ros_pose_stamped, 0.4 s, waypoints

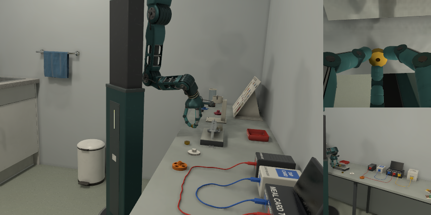R 187 -205 62, 1 -1 -100, -98 -18 -1, 20, tips 0 -18 152, 16 9 152, -15 9 152. Base. Camera -785 -1303 453, 56 80 -21, 83 -56 4
pose: {position: {x: 0.1872, y: -0.2049, z: 0.0621}, orientation: {x: -0.767, y: 0.642, z: -0.007, w: 0.002}}
gripper: {position: 0.0197}
thumb: {thumb_x: 0.0000, thumb_y: -0.0177, thumb_z: 0.1523}
index: {index_x: 0.0164, index_y: 0.0095, index_z: 0.1523}
middle: {middle_x: -0.0154, middle_y: 0.0089, middle_z: 0.1520}
base: {forward: 0.0000, left: 0.0000, turn_left: 0.000}

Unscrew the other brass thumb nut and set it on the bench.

pose: {position: {x: 0.1760, y: -0.1996, z: 0.0180}, orientation: {x: -0.767, y: 0.642, z: -0.008, w: -0.001}}
gripper: {position: 0.0054}
thumb: {thumb_x: 0.0000, thumb_y: -0.0018, thumb_z: 0.1445}
index: {index_x: -0.0043, index_y: -0.0024, index_z: 0.1404}
middle: {middle_x: 0.0045, middle_y: -0.0025, middle_z: 0.1404}
